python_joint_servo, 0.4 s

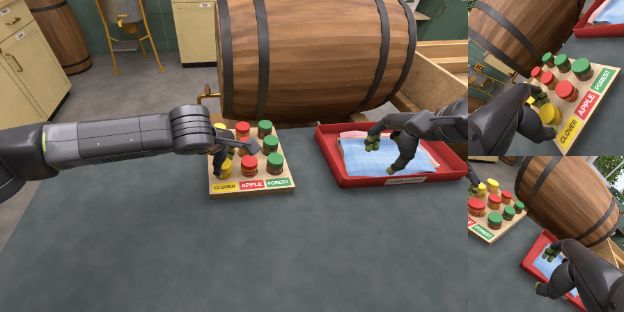R joints 89 83 -74 124 -107 69 -142, 435 -341 152, 0 0 -100, 100 9 0, 52, tips 14 13 124, 24 79 125, 7 80 125, -10 41 66, -22 40 59. L joints 89 25 -90 105 51 -71 66, 506 -1 66, 0 0 -100, -94 34 0, 51, tips 15 -13 124, 24 -80 126, 6 -80 125, -10 -41 65, -21 -40 58. Torso joints 244. Base. Head -3 42. Camera 118 -6 512, 68 -4 -73, -5 -100 0
right.servo_j([1.557, 1.445, -1.293, 2.160, -1.867, 1.210, -2.473])
right.gripper.move(0.052)
right.move_thumb(0.014, 0.013, 0.124)
right.move_index(0.024, 0.079, 0.125)
right.move_middle(0.007, 0.080, 0.125)
right.move_ring(-0.010, 0.041, 0.066)
right.move_little(-0.022, 0.040, 0.059)
left.servo_j([1.559, 0.438, -1.579, 1.829, 0.889, -1.246, 1.155])
left.gripper.move(0.051)
left.move_thumb(0.015, -0.013, 0.124)
left.move_index(0.024, -0.080, 0.126)
left.move_middle(0.006, -0.080, 0.125)
left.move_ring(-0.010, -0.041, 0.065)
left.move_little(-0.021, -0.040, 0.058)
torso.move(0.244)
base.move(0.000, 0.000, 0.000)
head.move(-0.052, 0.734)

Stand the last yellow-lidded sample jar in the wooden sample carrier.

right.move_thumb(0.015, 0.013, 0.124)
right.move_index(0.024, 0.080, 0.125)
right.move_little(-0.021, 0.039, 0.059)
left.servo_j([1.567, 0.439, -1.572, 1.831, 0.899, -1.253, 1.152])
left.gripper.move(0.052)
left.move_middle(0.006, -0.081, 0.125)
left.move_ring(-0.010, -0.041, 0.066)
left.move_little(-0.021, -0.039, 0.059)
